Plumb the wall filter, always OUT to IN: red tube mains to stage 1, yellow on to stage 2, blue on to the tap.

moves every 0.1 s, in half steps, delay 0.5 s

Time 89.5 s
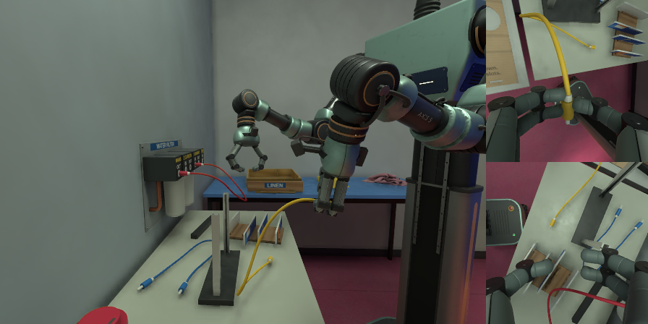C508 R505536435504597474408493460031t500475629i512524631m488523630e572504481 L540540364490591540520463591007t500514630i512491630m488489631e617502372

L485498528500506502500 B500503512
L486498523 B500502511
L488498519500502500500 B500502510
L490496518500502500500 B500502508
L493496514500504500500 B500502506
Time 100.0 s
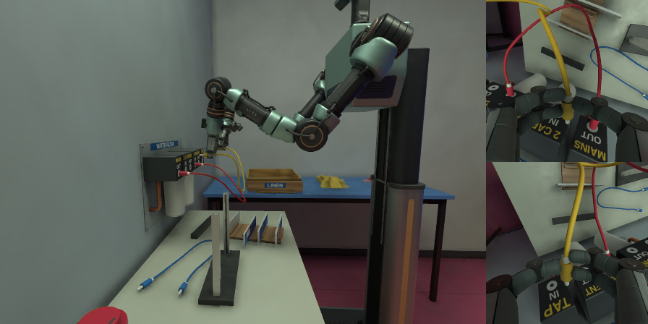C508 R473524525479594474479470407008t500486629i512509631m488511631e557504537 L471525459482593531504533406007t500514630i512491630m488489631e553506435

R476544462507480505500 L482550522501514504500
R481534475505486503500 L490542512501510504500
R485522489 L495526503
R491512498500500502500 L496510501
hold
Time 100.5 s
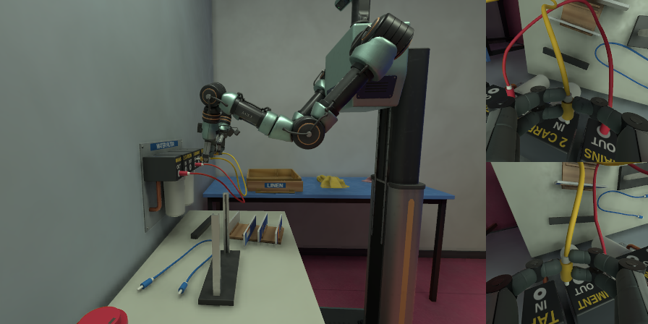C508 R468532520482595474490472405008t500486629i512509631m488511631e554502532 L465531464485593533497533406007t500514630i512491630m488489631e549502437

L502498500
hold
L504498499
hold
R498496502
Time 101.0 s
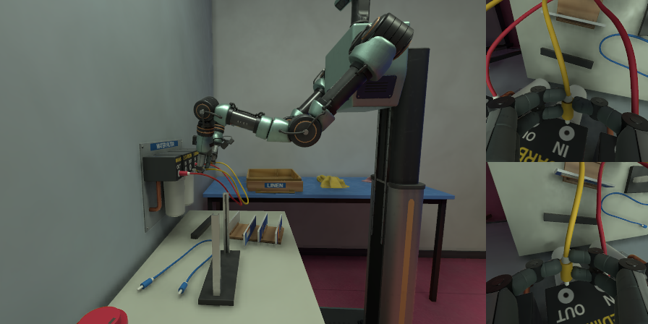C508 R463540515482595475498474403008t500486629i512509631m488511631e552500530 L462539467485593535490534406007t500514630i512491630m488489631e548502437

R489496504
R480496504 L496498501500500498500
R476498503 L486498503
R474496501 L478496502
R475498499 L478496501
R477496499 L476496501
R476496501 L476498501
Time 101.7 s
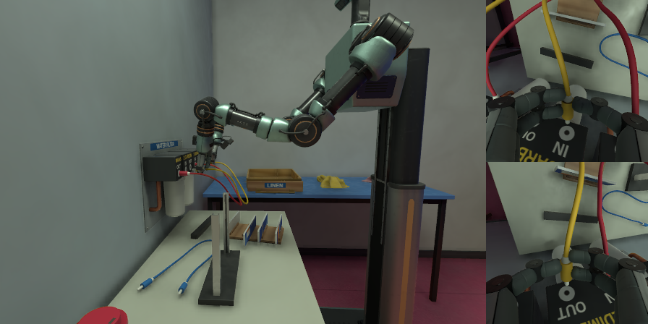C508 R461539516482595475498474403008t500486629i512509631m488511631e550498531 L462539467486593535491534406007t500514630i512491630m488489631e548502437

R472496502 L474498501
R468496503500500502500 L472498502
R470496502 L468498503
L464500501
R478496502 L464500501
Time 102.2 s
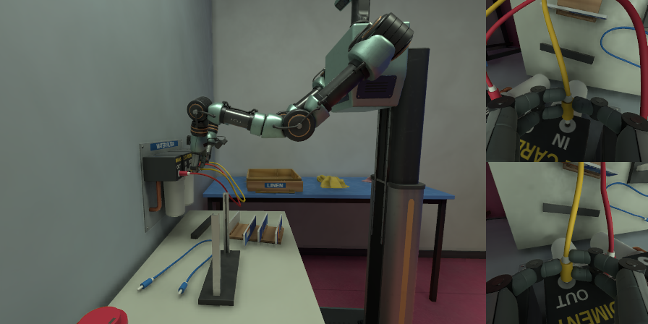C508 R455539516483595475498474403008t500486629i512509631m488511631e544491533 L456539467486593535491534406007t500514630i512491630m488489631e542496436

R486496501 L472500502
R496496501 L480498500
R504498501 L490498500
R506498501 L500498500
R506498499 L508498498
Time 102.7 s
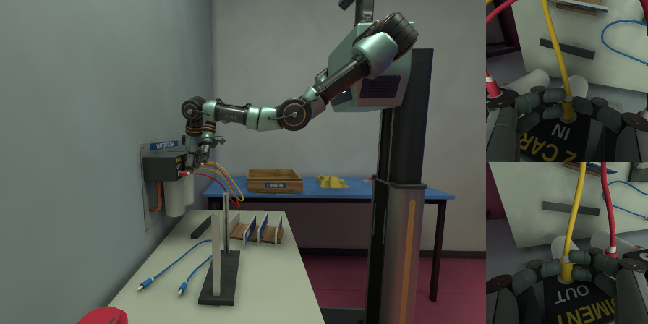C508 R454539516483595475498474403008t500486629i512509631m488511631e541487534 L452539467487593534491534406007t500514630i512491630m488489631e536489436

L512498498
hold
hold
hold
Rt500514492i500488493m500487493 L508498500i500511494
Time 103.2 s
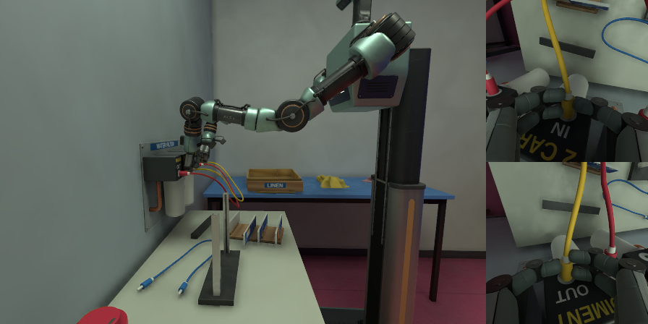C508 R454539516482595475498474403008t500486629i512509631m488511631e544491533 L452539467486593535491534406007t500514630i512491630m488489631e539493436

Rt500510494i500493495m500491495 L506498501500500498500t500490493i500507496m500509494
R504496501t500500498i500503498m500502498 L508496500t500500498i500496499m500498497
R506492501t500491500i500512499m500510499 L510492498t500508500i500487501m500490499
R511480504t500489501i500514500m500511500 L513480495500498500500t500511501i500486500m500489499
R515464505500498502500t500489501i500513500m500511500 L513464491500494500500t500511502i500488501m500488501
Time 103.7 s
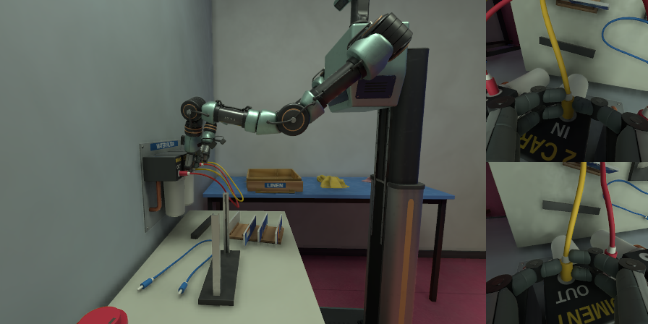C508 R454539516482595475498474403008t500486629i512509631m488511631e545492533 L452539467486593535491534406007t500514630i512491630m488489631e540494436

R516446509502496502500t500495500i500506500m500506500 L505442487500486500500t500506501m500494501
R517428511503494504500t500499500i500502500 L498422482500476498500t500501500i500498501
R521418514503490505500 L494406481499464496500t500499499
R534422517504486509500 L494404481501454494500t500499499
R558448525503484514500 L506428480500448490500
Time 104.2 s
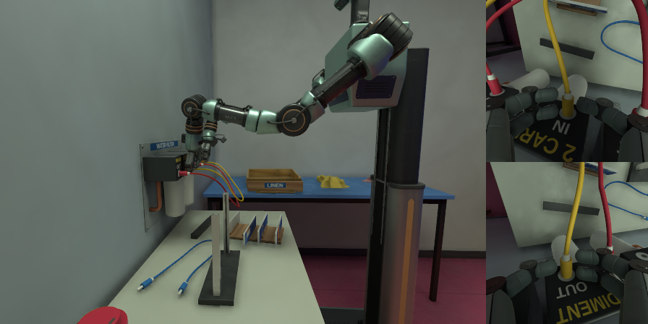C508 R456536516482595475499475403028t500476630i512522630m488521631e545493533 L454535466486593534493533406027t500523630i512479630m488479630e540495436

R580478531501486516500 L520460479500446488500
R591508534502492518500 L528496478498456488500
R593526536502498518500 L532522477494466489500
R595526536501504516500 L527532474492466489500i500500499
R593514536503508516500 L518528478490466492500
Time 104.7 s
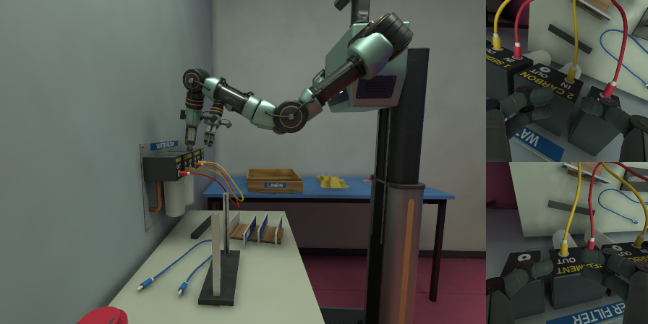C508 R466517522476594476512478403032t500475630i512524630m488524630e549497533 L453513460479594526533532411031t500525629i512476631m488477631e538491436

R590504532507506515500 L513520483490470492500
R584496530510504510500 L511512492493478493500
R564494522507502505500 L509504494495488497500
R542498514 L507502494498494500500
R522500508502500500500
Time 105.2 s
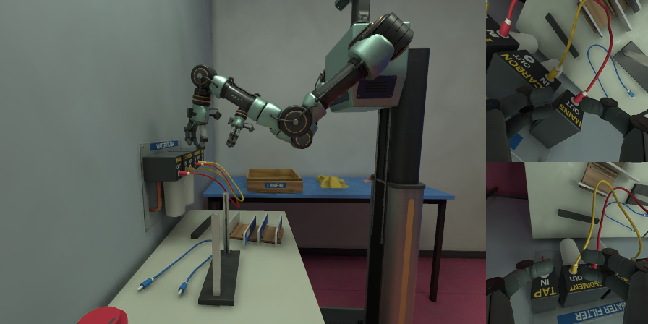C508 R491522531460589479514483402032t500475630i512524630m488524630e575515537 L459519454481597513564523426031t500525629i512477630m488477631e542496438

hold
R502498498500500500500
hold
hold
L504498499
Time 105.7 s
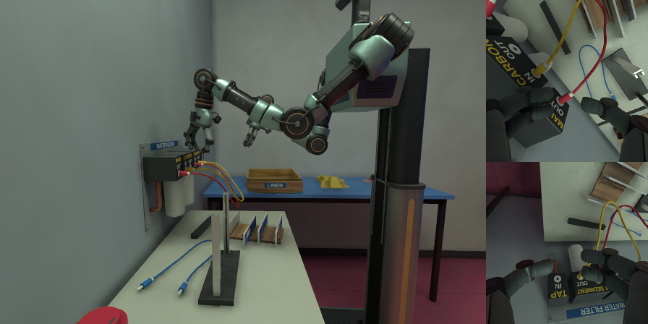C508 R503521536456588484513488402032t500475630i512524630m488524630e589520541 L460520453482598509570519432031t500525629i512477630m488477631e543497439

hold
L504500497
hold
R502498500
hold
hold
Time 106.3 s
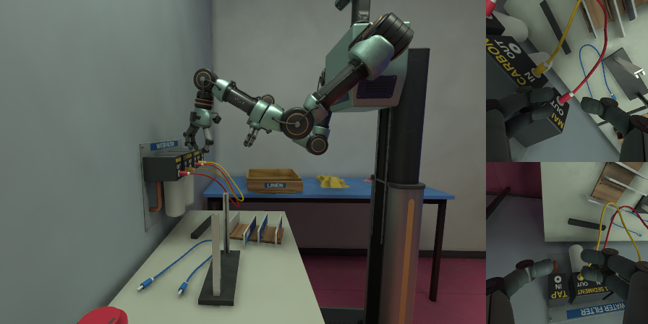C508 R503521536456588483513488402032t500475630i512524630m488524630e589520541 L460520453482598509570520432031t500525629i512477630m488477631e543497439

B501501503
B505506512
L502498498 B510512524
B515519537
B518524549
R498498490 B522529559
